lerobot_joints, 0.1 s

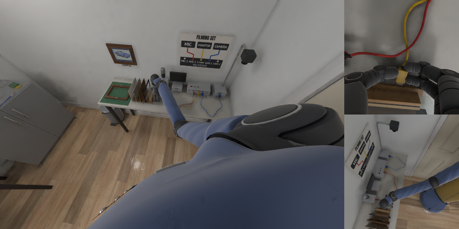R joints 28 2 8 69 -19 -97 -134, 887 -295 12, 0 0 -100, -82 57 0, 12, tips 0 -18 158, 15 15 159, -15 19 160. Torso joints 928. Base. Camera 119 -39 931, 48 -26 -84, -48 -87 0
{"j1.pos": 28.1, "j2.pos": 1.6, "j3.pos": 7.7, "j4.pos": 68.7, "j5.pos": -19.0, "j6.pos": -96.8, "j7.pos": -134.1, "grip.pos": 8, "thumb_x.pos": 0.0, "thumb_y.pos": -17.7, "thumb_z.pos": 157.8, "index_x.pos": 15.2, "index_y.pos": 15.4, "index_z.pos": 158.6, "middle_x.pos": -15.2, "middle_y.pos": 18.6, "middle_z.pos": 159.8, "t1.pos": 928.4, "forward.pos": 0.0, "left.pos": 0.0, "turn_left.pos": 0.0}

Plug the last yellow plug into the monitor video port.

{"j1.pos": 28.3, "j2.pos": 1.3, "j3.pos": 8.2, "j4.pos": 69.9, "j5.pos": -19.1, "j6.pos": -98.2, "j7.pos": -133.9, "grip.pos": 0, "thumb_x.pos": 0.0, "thumb_y.pos": -5.3, "thumb_z.pos": 150.6, "index_x.pos": 15.2, "index_y.pos": 6.8, "index_z.pos": 154.4, "middle_x.pos": -15.2, "middle_y.pos": 7.1, "middle_z.pos": 153.8, "t1.pos": 928.4, "forward.pos": -0.1, "left.pos": -0.1, "turn_left.pos": 0.0}
